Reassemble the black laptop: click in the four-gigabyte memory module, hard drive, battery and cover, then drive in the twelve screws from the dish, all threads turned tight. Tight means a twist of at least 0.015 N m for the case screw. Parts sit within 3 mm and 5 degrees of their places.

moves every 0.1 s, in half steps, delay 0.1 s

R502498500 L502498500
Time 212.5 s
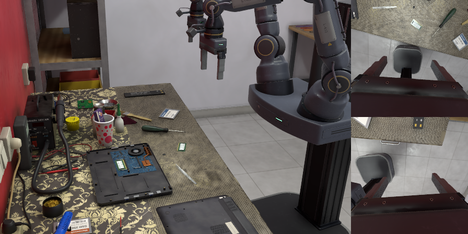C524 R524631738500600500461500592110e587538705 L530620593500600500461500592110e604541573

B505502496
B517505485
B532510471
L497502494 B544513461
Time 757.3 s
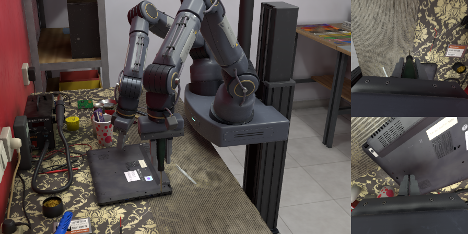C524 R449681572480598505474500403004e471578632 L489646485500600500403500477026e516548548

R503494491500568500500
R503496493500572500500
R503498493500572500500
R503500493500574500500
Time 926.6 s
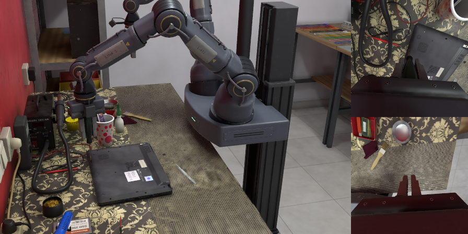C524 R452636704500600500477500597007e520538704 L427662556500600500575500566026e493562556

L500500498500388500500
L500498498500390502500
L502498498500388502500
L504498497500388500500
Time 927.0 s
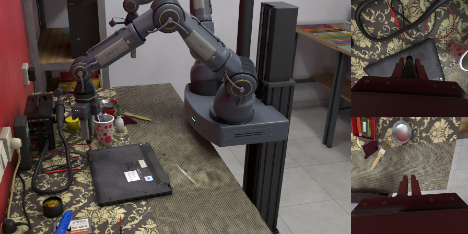C524 R452636704500600500477500597007e520538704 L426662555500600500502500600026e492561562

L504498497500388500500
L502498498500390500500
L504500497500388500500
L504500497500388500500
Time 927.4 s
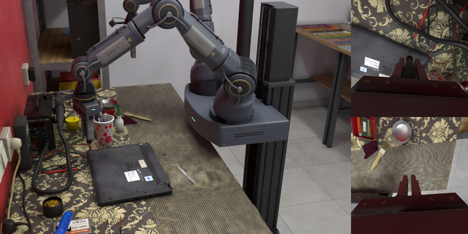C524 R452636704500600500477500597007e520538704 L427662555500600500427500568026e491561569

L506498499500390500500e493504542
L506498499500388500500
L504498499500390502500
L504500499500388500500
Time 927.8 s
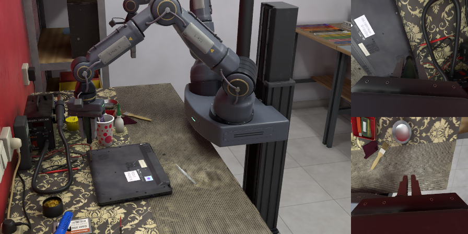C524 R452637704500600500477500597007e520538704 L427662554500600500400500492026e490562578

L504498501500390500500
L504498501498388500500
L504498501498388500500
L502498502500390500500
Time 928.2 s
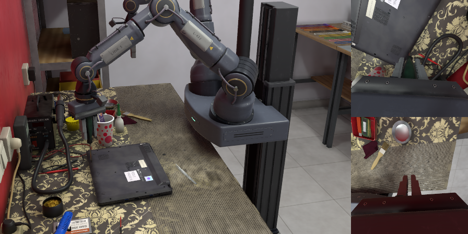C524 R452636704500600500477500597007e520538704 L428662555500600500439500421026e488564586

L502500500500396502500
L502504500500434500500
L502506500500476500500
L502506500
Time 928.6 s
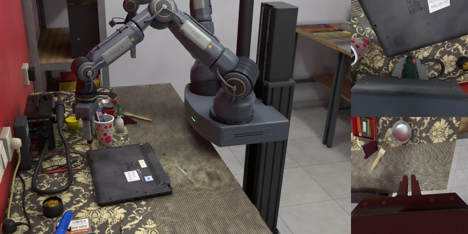C524 R452637704500600500477500597007e520538704 L428663555500600500494500400026e487567590

L504504499500508500500
L504504499500546500500
L502504498500588500500
L501504496502608500500
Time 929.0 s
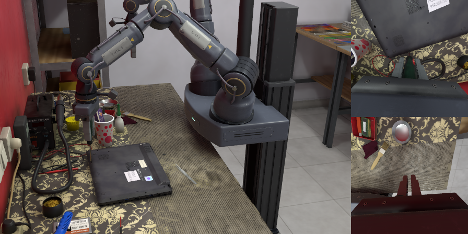C524 R452637704500600500477500597007e520538704 L428663555500600499473499404026e488565588

L501504496502614500500
L502504498502614500500
L502504498500612500500e503496467
L500504500500612500500
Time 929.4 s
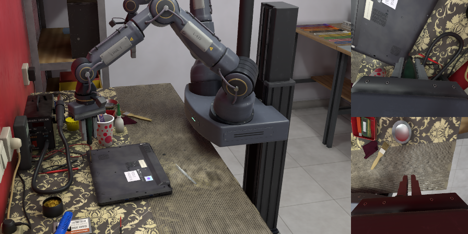C524 R452637704500600500477500597007e520538704 L427663554500600500410500456026e489563579

L500504500500612500500
L500504500502614500500
L500504500502614500500
L500504500500616500500
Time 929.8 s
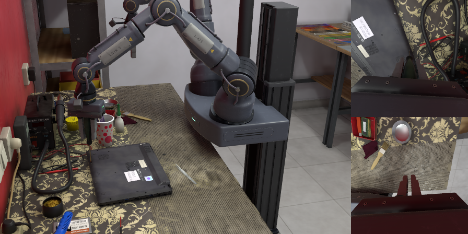C524 R452637704500600500477500597007e520538704 L427663555500600500407500536026e490562572

L502504502500614500500
L502504502500614500500
L502504502502612498500
L502504502502614498500
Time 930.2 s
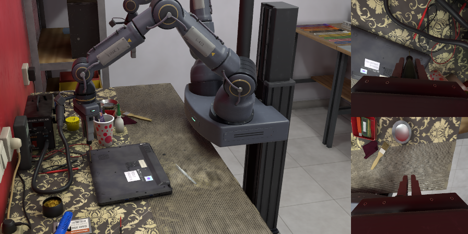C524 R452637704500600500477500597007e520538704 L427663555499600499454500589026e492561566

L502504502502612500500
L504504501502614500500
L504504501500616500500
L504504501500614500500
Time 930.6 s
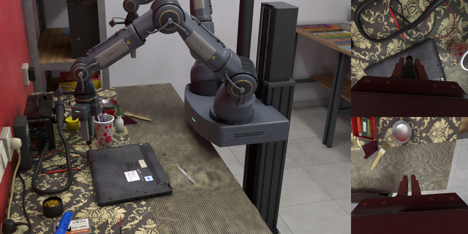C524 R452636704500600500477500597007e520538704 L427663555500600500545500589026e493563557

L504506501502612500500
L504506499502616500500
L506504499502616500500
L506504499500614500500
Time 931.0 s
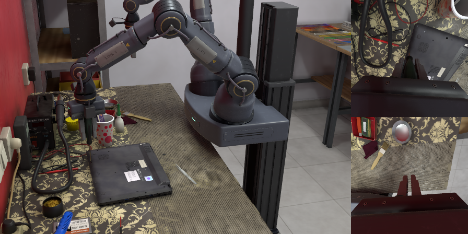C524 R452636704500600500477500597007e520538704 L427663556500600500596500527026e494564550

L506504499500614500500
L506504499500616500500
L506504499500616498500
L504506497500614498500
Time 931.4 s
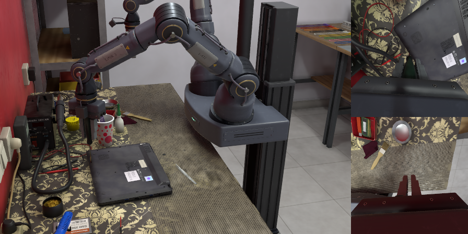C524 R452636704500600500477500597007e520538704 L427663556499600499585500447026e495567544

L504506497502604498500
L504504497502568500500
hold
L504504499500506500500
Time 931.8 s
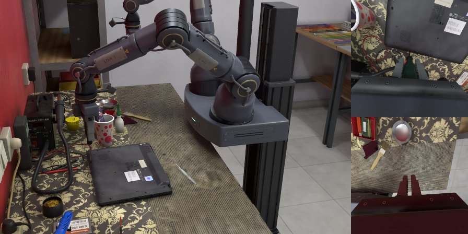C524 R452636704500600500477500597007e520538704 L428663555500600500540500408026e496569540

hold
hold
L504498499
L504494499500494500500
L502492500500456500500
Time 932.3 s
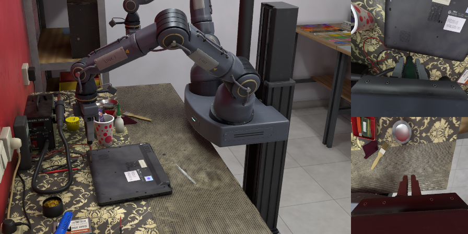C524 R452637704500600500477500597007e520538704 L428663555500600500540500408026e496569540

L500494502500414500500
L498496502500392500500e491484532
L498498502500388500500
L500498502500386500500
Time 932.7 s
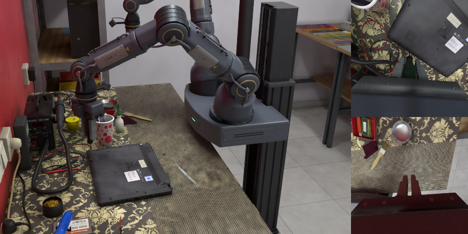C524 R452636704500600500477500597007e520538704 L427662555500600500586500450026e495565546

L500498500500390500500
L500498500500388502500
L500498500498388500500
L500498498500388500500
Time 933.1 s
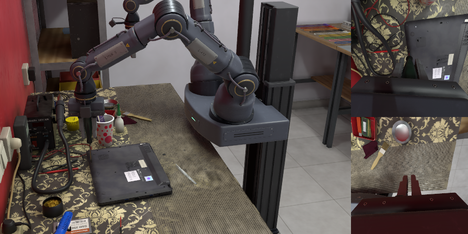C524 R452636704500600500477500597007e520538704 L427663556500600500595500530026e494563552

L500498498500390500500
L500498498500390500500
L500498498500388500500
L502498498500390500500
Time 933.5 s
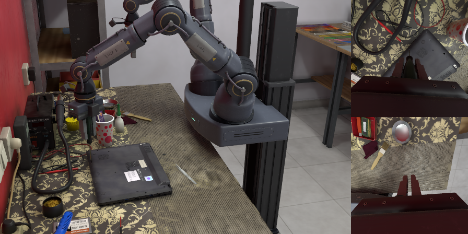C524 R452636704500600500477500597007e520538704 L427662555500600500542500591026e493562558

L502498498500388500500
L502498498500390500500
L504498497500390500500
L504500497500388500500
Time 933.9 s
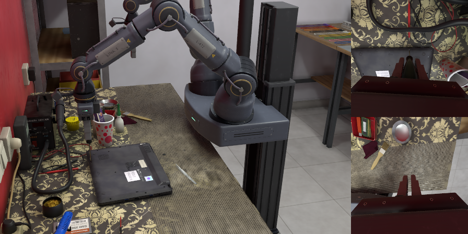C524 R452636704500600500477500597007e520538704 L426662555500600500461500592026e492561565

L504500497500390500500e491502542
L504498497498388500500
L504498499498388500500
L506500499500388500500
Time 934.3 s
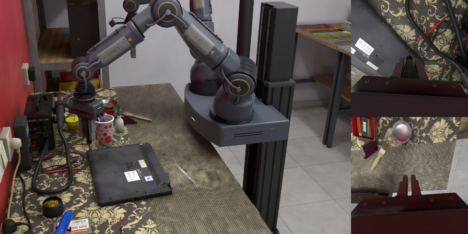C524 R452636704500600500477500597007e520538704 L427662554500600500406500533026e490561574

L504498499500390502500
L504498499500388502500
L504498499500388500500
L504498501500388500500
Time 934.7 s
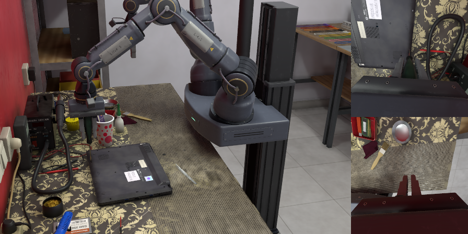C524 R452636704500600500477500597007e520538704 L427662554500600500412500452026e489563581

L504498501500390500500
L504498501500390500500
L502500502500396500500
L502504502500436500500
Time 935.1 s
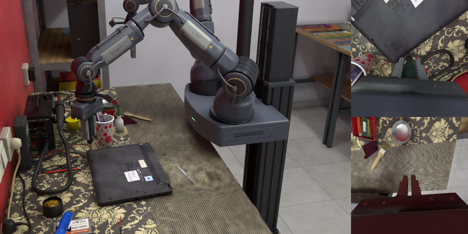C524 R452637704500600500477500597007e520538704 L428662555500600500475500403026e487565589

L502506500500476500500
L504506497
L502504498500508500500
L502504498500548500500
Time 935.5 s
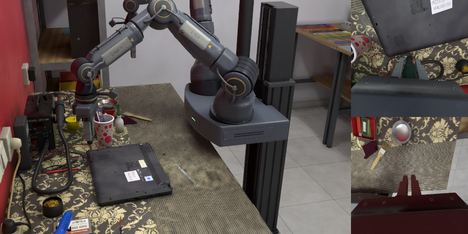C524 R452636704500600500477500597007e520538704 L428663555500600500495500400026e487566590

L502504498500588500500
L501504496500610500500
L501504496500612502500
L501504496500612502500
